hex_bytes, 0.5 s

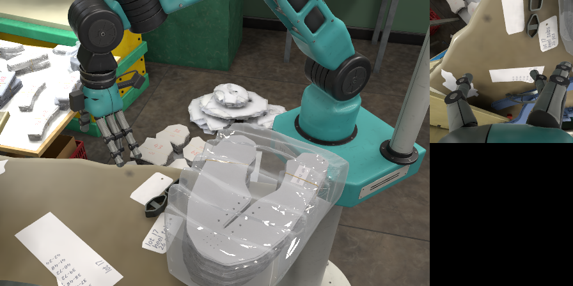R -216 514 623, -12 99 -6, 72 5 -70, 95, tips 0 -56 122, 19 85 110, 0 54 124, -19 85 110. Camera 1601, 0 64 77, 100 0 0

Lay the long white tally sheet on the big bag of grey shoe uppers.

4497BEC547AD77375A193800800800800800800800800800800800800
